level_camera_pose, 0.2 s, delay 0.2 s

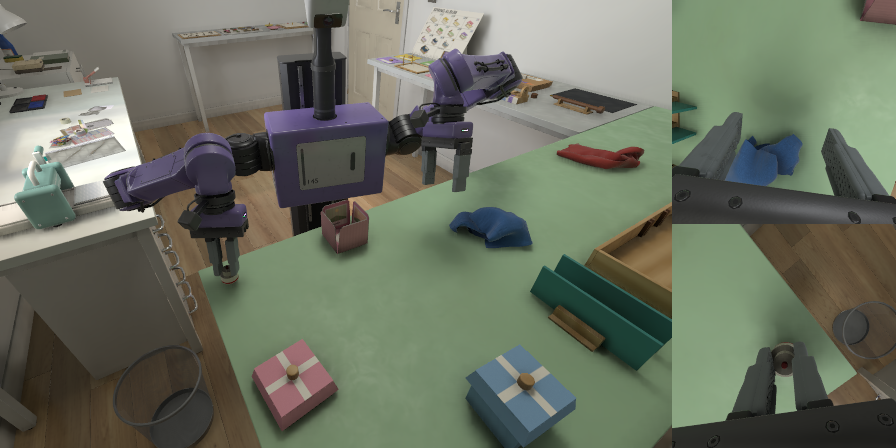R -218 472 471, 1 96 -28, -100 0 -3, 21. L 224 375 624, 2 94 -34, -45 31 84, 80. Base. Camera 519, -1 61 79, 100 1 0
R445618368501596472400500497021 L556594406502594466455531584080 B500500500

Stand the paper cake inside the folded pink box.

R445608368501596472400500498019
